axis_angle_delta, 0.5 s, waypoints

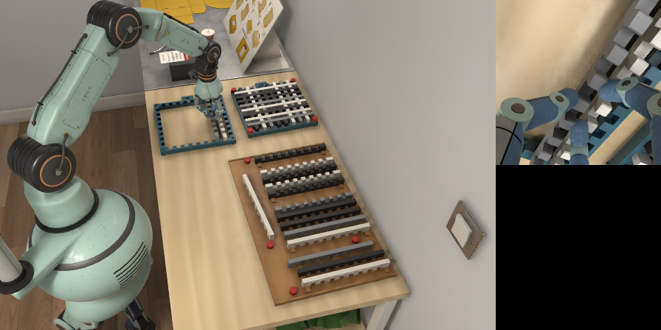R -84 -585 45, 0 0 -100, -71 -70 0, 27, tips 0 -9 147, 23 15 146, -23 15 146. Base. Camera -852 399 1073, 37 -59 -72, -85 -53 0

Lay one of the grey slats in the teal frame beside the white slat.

position: 0.0 0.0 -0.3; rotation: 0.56 -0.03 -0.83 0.9; gripper: 2.9; thumb: 0.0 -0.5 0.0; index: 0.6 0.3 0.0; middle: -0.6 0.3 0.0
base: 0.0 0.0 0.0
